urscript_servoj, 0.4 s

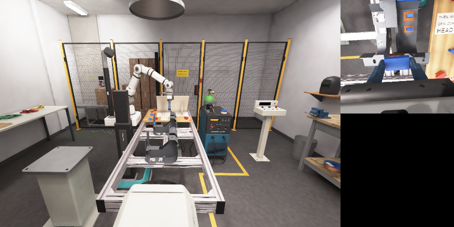R joints 113 24 96 0 60 -25, -147 -494 269, 0 0 -100, 100 4 0, 53. Torso joints 605. Base. Camera -1567 -532 638, 96 2 -30, 2 -100 0
servoj([1.9673, 0.4119, 1.6776, -0.0010, 1.0475, -0.4343])
rq_move(131)
set_torso([0.605])
set_base([0.000, 0.000, 0.0000])

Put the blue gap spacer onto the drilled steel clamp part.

servoj([1.9890, 0.5318, 1.5680, -0.0010, 1.0368, -0.4211])
rq_move(154)
set_base([0.000, 0.000, 0.0001])
